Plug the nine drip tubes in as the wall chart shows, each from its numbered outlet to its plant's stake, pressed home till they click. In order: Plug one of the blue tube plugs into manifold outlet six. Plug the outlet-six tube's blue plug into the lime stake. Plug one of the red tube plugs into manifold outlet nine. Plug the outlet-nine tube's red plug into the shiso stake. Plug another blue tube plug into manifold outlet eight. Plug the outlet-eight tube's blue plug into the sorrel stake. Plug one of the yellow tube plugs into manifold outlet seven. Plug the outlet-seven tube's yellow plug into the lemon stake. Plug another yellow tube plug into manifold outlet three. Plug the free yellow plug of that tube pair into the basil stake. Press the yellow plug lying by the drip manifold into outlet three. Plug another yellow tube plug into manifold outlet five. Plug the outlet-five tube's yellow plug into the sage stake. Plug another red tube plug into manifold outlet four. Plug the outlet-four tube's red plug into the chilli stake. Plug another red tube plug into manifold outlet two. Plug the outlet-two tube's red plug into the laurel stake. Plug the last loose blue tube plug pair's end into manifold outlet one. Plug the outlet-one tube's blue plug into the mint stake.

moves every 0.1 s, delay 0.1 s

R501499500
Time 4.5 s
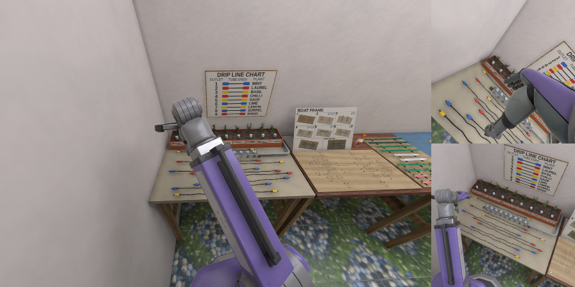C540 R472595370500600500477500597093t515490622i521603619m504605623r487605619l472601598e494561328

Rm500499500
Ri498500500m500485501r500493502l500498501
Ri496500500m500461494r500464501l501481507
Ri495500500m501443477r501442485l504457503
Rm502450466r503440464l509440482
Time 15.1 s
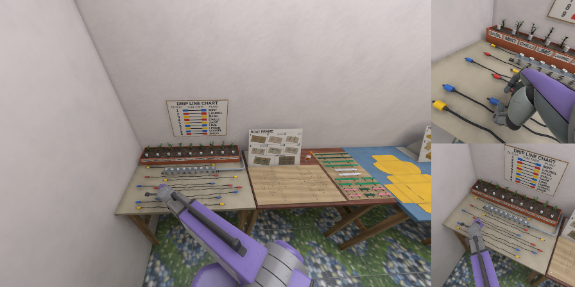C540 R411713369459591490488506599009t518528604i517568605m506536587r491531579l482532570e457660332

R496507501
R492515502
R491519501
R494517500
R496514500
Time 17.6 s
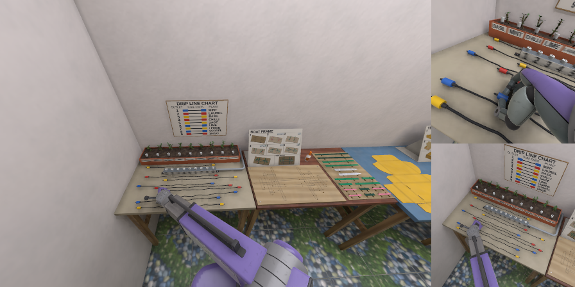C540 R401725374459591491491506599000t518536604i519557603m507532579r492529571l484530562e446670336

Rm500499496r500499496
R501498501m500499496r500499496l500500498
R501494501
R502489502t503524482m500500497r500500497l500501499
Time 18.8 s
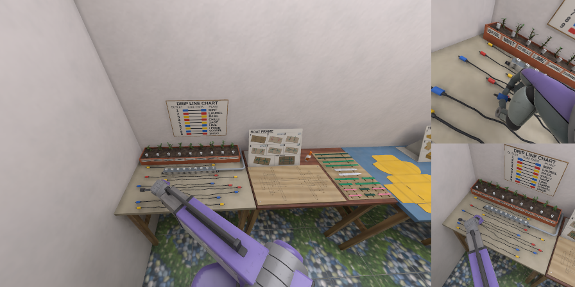C540 R413708375478597492489506599000t517536605i519557603m507532569r492528563l483531555e449652336

R525480525502500478500t503520486i503482487
R527484526502500478500t504522484i504481485
R527488527502500478500t505524482i505479483
R528491527502500478500
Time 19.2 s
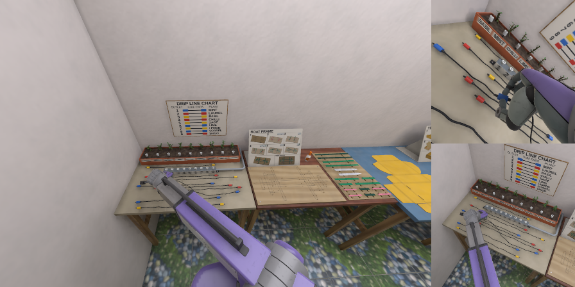C540 R422700385506600494490506599000t516536605i519557603m507532570r492529564l483531556e445644344

R528493528502499478500
R528495527502499479500i505480484
R528496528502500479500
R529497528502500478500
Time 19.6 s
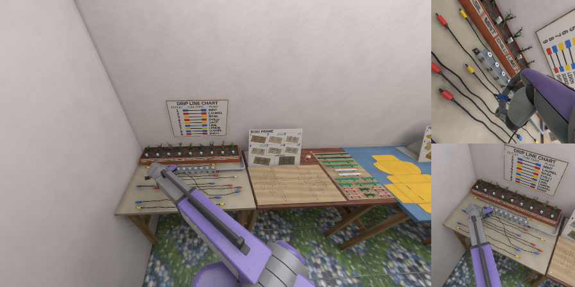C540 R434697395533594497491506599000t517536605i519557603m507532570r492529564l483531556e442643352

R529498528502500478500
R529499528502499478500
R529499528502499478500
R530499528502499478500
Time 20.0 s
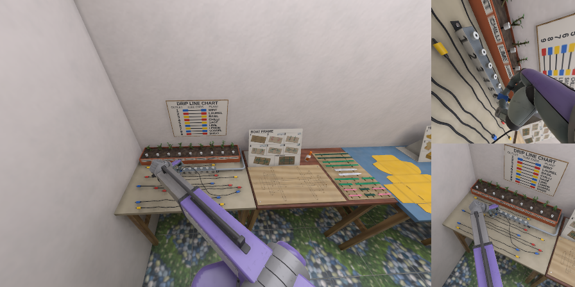C540 R445696406558582500493505600000t517536605i519557603m507532570r492529564l483531556e439647362

R529500527502499479500
R530500527503499479500
R529501527503499479500
R527507524502500479500
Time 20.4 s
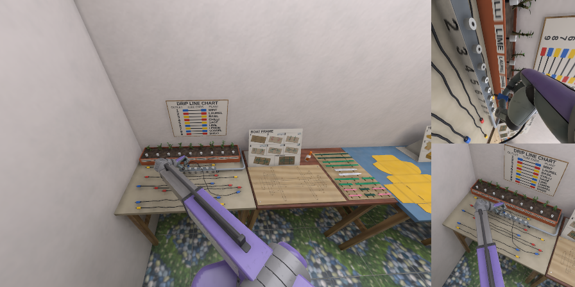C540 R457696418578562503493504600000t517536605i519557603m507532570r492529564l483531556e439654371

R522513521502500482500
R515518513501499488500
R508517506
R504512501t504521485i504483487l501500500
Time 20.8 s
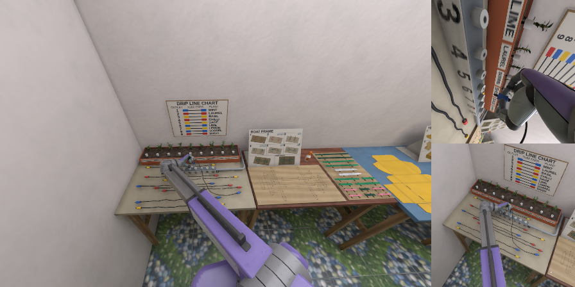C540 R465699426590542504494503600000t517536605i519557603m507532570r492529564l483531556e439666378

R502504500501500500500t503516489i503487491m500499499r499500498l501500499
Rt502512492i502490494
hold
Rm500501500r500500499l500500501
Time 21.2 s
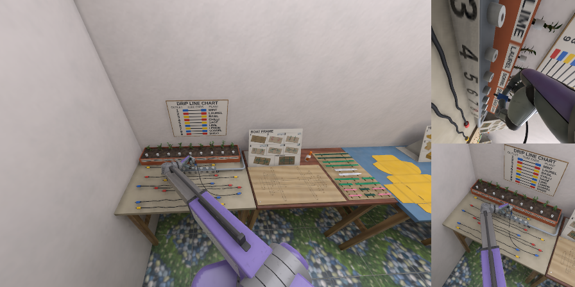C540 R466703427591541505493503600000t517536605i519557603m507532569r492528563l483531555e440670378

hold
R500499499
hold
hold
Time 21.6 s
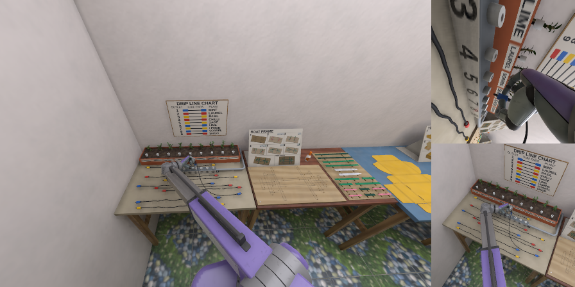C540 R466703427591541505493503600000t517536605i520557603m507532569r492528563l483531556e440670378

R501498499
hold
hold
R501499499
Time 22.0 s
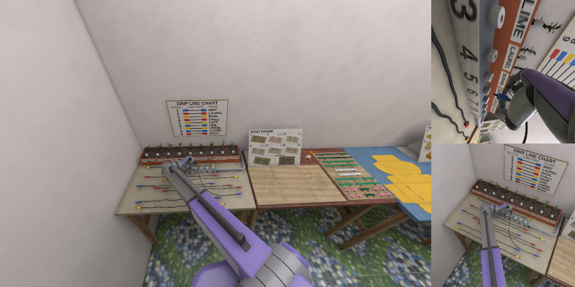C540 R466702427591541505493503600000t517536605i520557603m507532569r492528563l483531556e440670378

R500501499502500500500
R500504498505500501500
R500506498506500502500
R501506498
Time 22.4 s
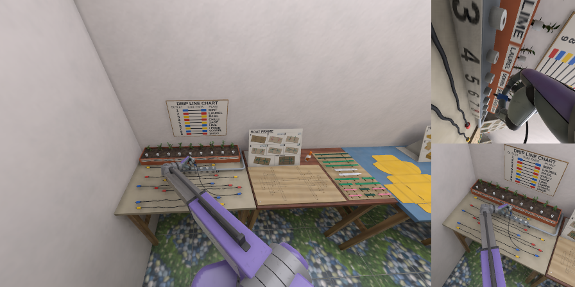C540 R466704426591542507493499600000t517536605i520557603m507532569r492528563l483531556e439671377

R501505499
R501505500
R501506500
R502507499t503514491i502486491m500500501r500501500l501500502
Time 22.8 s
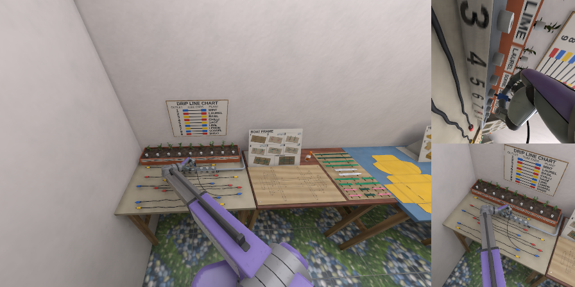C540 R466706426590542507493497600000t517536605i520557603m507532569r492528563l483531556e440674377

R502508499t504517489i503484489
R503508499t504519487i503483487
R503509500t504521485i504482486
R503510500t505523484i505480485
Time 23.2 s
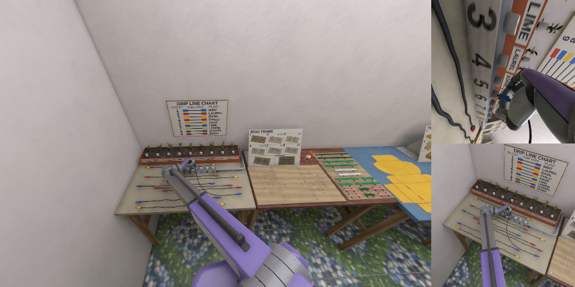C540 R461710430590542506495496600000t516536605i519557602m507532570r492529564l483531557e434678381

Rt506524483i505480484
R502506499
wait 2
R503502499t505523483
R503498499t504519487i504484489
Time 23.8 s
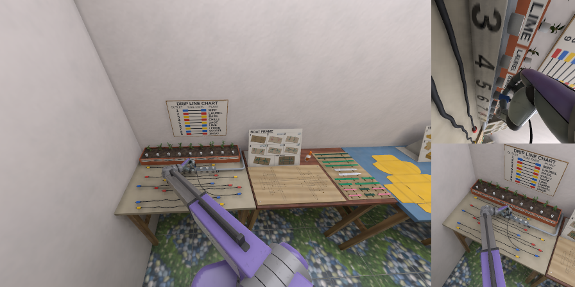C540 R461711430590543506496496600000t515536605i519557602m507532570r492529564l483531557e434679381

R503498499t501507496i501494497r500500499l501500500
R503498499500500499500t500499500i500501500r500500499l500500499
Rr499500500l499500500
Rr499500500l500500501
Rt500499499i499500500r500500501
Rt500497499i500502500r501500500l501500500
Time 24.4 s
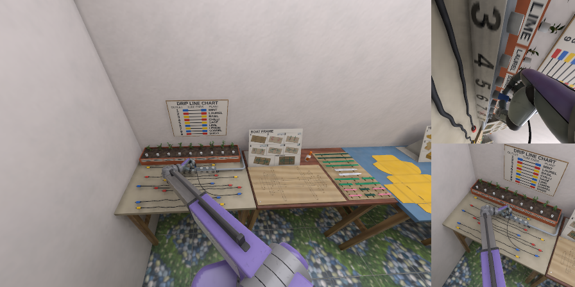C540 R466708426590542508493497600000t516534605i519559603m507532570r492529564l482531556e440676377

Rt500493500i499507501m500500504r500500503l500500502
Rt500489499i498512502m500500507r499501506l500499506
Rt501494499i498509502m500502511l500500506
Rt501498499i499504501m500502507l500501509
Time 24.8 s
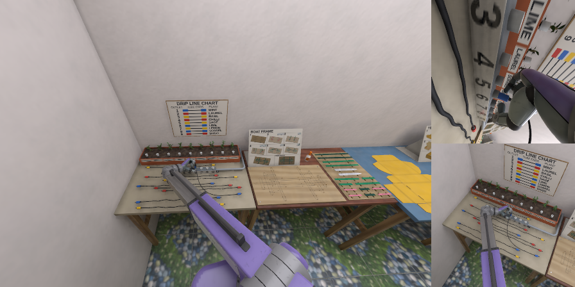C540 R466708426590542508493497600010t516526604i518568604m507532576r492529569l482530560e440676377

Rt501501500i500500501m499503508r500500506l500501505
Rm499502506l500501502
Rm500501503r500501504l500501502
Ri500499500m500501502r499502503l500501505
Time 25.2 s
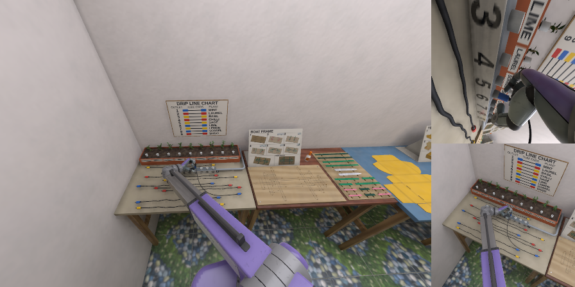C540 R466708426590542508493497600012t517526604i517570605m506535585r492530575l482531566e440676377

hold
Rl500501502
Rl500500501
R498494499
R492484498
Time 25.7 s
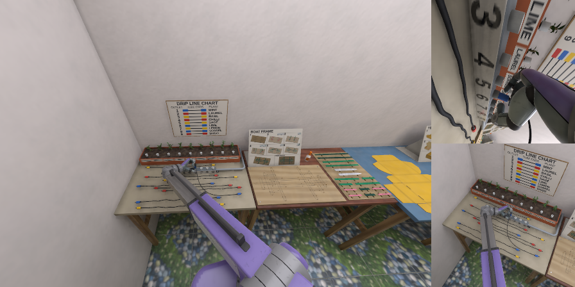C540 R466708426590542508493497600012t517526604i517569605m506536586r491532578l482532570e440676377

R490469496
R493454493
R503445490
R513442487
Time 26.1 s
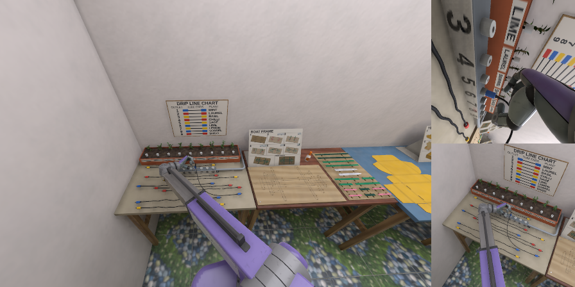C540 R463698425590542508493497600012t517526604i517569605m506536586r491532578l482532570e438667375

R524446483
R533451479
R541459475
R546469472
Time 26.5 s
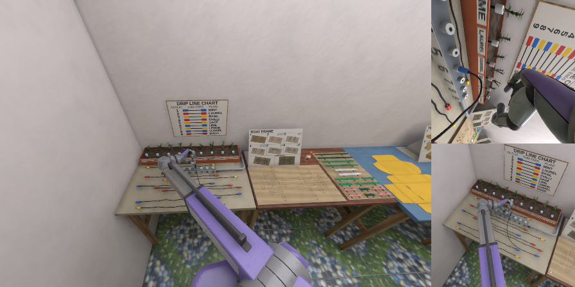C540 R470678419590543508493497600012t517526604i517569605m506536586r491532578l482532570e445649369

R550480470
R553488469
R554496468
R552502469
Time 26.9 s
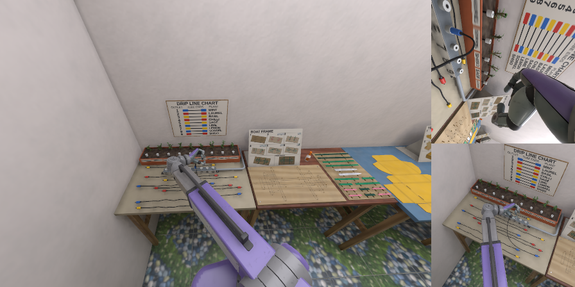C540 R489669409590542508493497600012t517526604i517569605m506536586r491532578l482532570e463641357

R548507471
R540509476
R531511482
R522511487
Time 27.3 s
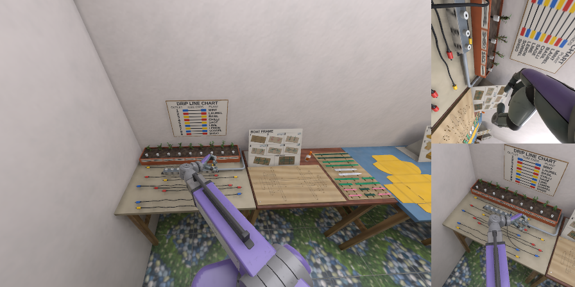C540 R507671398590542508493496600012t517526604i517569605m506536586r491532578l482532570e480642346

R514509492
hold
hold
hold
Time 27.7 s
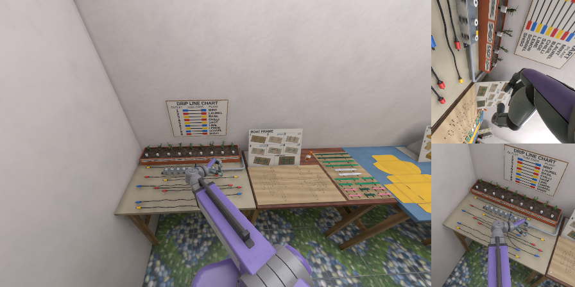C540 R514674395590542508493497600012t517526604i517569605m506536586r491532578l482532570e486645343

hold
R501500499
hold
R502501499
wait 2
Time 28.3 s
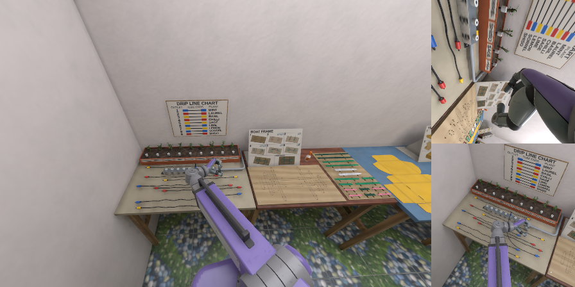C540 R513674394590542508493497600012t517526604i517569605m506536586r491532578l482532570e486645342

hold
hold
B501505500
B503515500
B505527500
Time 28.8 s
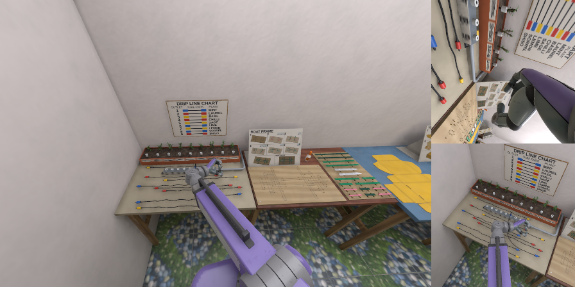C540 R513675394590542508493497600012t517526604i517569605m506536586r491532578l482532570e485645342

B507537500
B508546499
B510554499
B511560500
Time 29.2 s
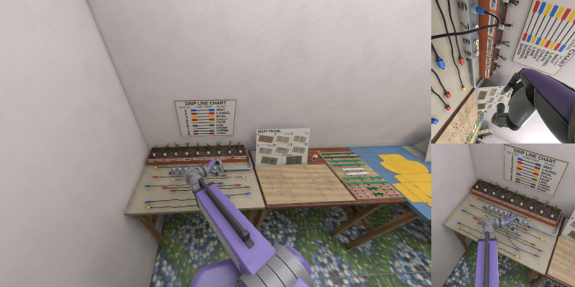C541 R505678397591542505496497600012t517526604i517569605m506536586r491532578l482532570e476648346

B512564500
B513568499
B513568499
B513568499
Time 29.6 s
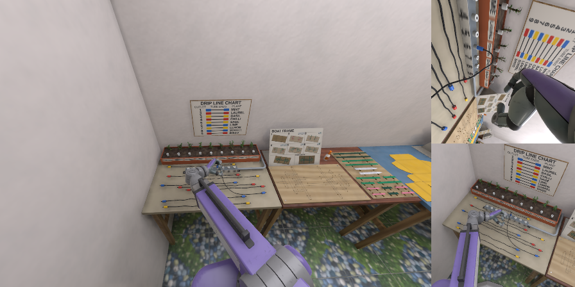C540 R509677396591542506495497600012t517526604i517569605m506536586r491532578l482532570e484648345

B512563500
R502499500 B511559500
B509551500
B508544499
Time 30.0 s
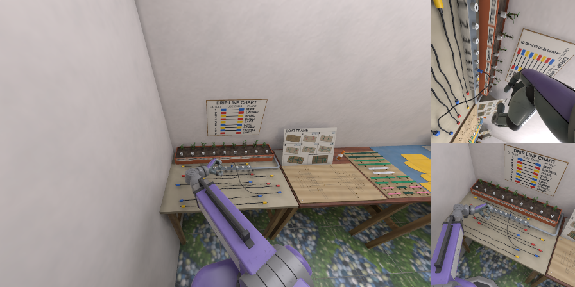C540 R509674396591542505496497600012t517526604i517569605m506536586r491532578l482532570e483644345

B506534499
B504523500
B502512500
hold
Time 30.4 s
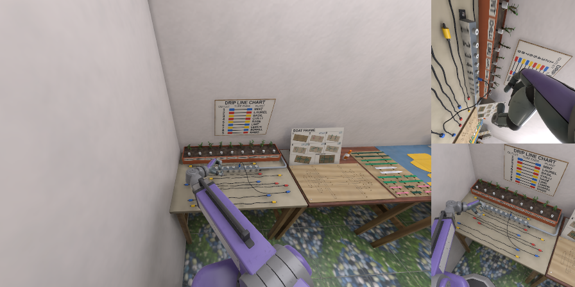C540 R511677395591542505496497600012t517526604i517569605m506536586r491532578l482532570e483647344

hold
hold
hold
R511502504500500501500
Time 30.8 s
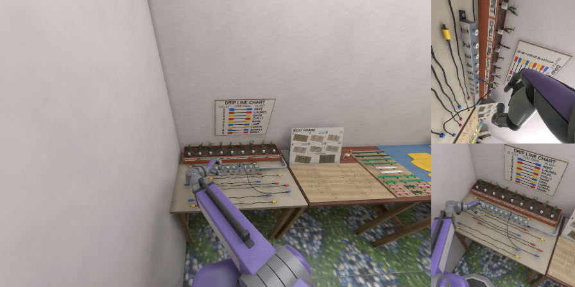C540 R511677395591542505496497600012t517526604i517569605m506536586r491532578l482532570e481647344

R523505509500499502500t500503499i500496499r500499499
R535508519499499505500t500501500i500498500
R541509528499498507500t500503499i500497499
R546509533499498508500t500500501i500501500
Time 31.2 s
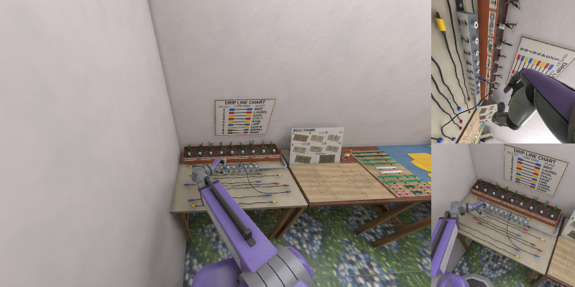C540 R520679400589546505495497600009t517527604i518567605m506536586r491531578l482532570e488648346

R550508533499497508500
R554507530499497507500
R556505527499497507500
R558505522499498507500m500500501
